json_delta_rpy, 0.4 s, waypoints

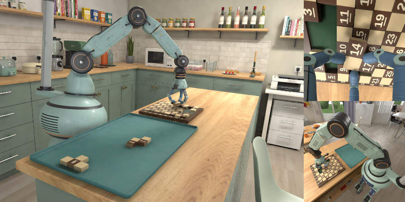R 342 -420 909, 0 -1 -100, 41 91 0, 36, tips 0 -26 132, 23 13 133, -22 12 133. Base. Camera -940 -890 1245, 87 44 -24, 46 -89 5

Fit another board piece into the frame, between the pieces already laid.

{"arm": {"position": {"x": 46.8, "y": 10.9, "z": -8.8}, "rotation": {"roll": 0.1, "pitch": -0.3, "yaw": 7.6}, "grip": 0.15, "thumb": {"thumb_x": 0.0, "thumb_y": 2.5, "thumb_z": -1.2}, "index": {"index_x": -6.1, "index_y": -2.5, "index_z": -3.2}, "middle": {"middle_x": 5.9, "middle_y": -1.1, "middle_z": -2.1}}, "base": {"forward": -0.1, "left": 0.0, "turn_left": 0.0}}
